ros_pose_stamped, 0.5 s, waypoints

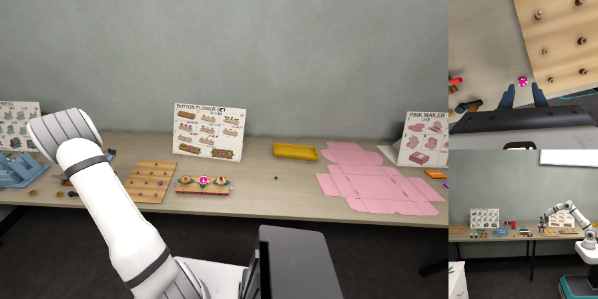R 534 -370 46, 0 1 -100, -99 13 0, 35. Base. Head -82 39. Camera -65 65 684, 10 -77 -63, -99 -13 0
pose: {position: {x: 0.5343, y: -0.3699, z: 0.0460}, orientation: {x: -0.660, y: 0.751, z: 0.004, w: 0.001}}
gripper: {position: 0.0354}
base: {forward: 0.0000, left: 0.0000, turn_left: 0.000}
head: {pan: -1.439, tilt: 0.683}

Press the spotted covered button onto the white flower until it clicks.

pose: {position: {x: 0.5358, y: -0.3703, z: 0.0150}, orientation: {x: -0.660, y: 0.751, z: 0.004, w: 0.001}}
base: {forward: -0.0001, left: 0.0000, turn_left: 0.000}
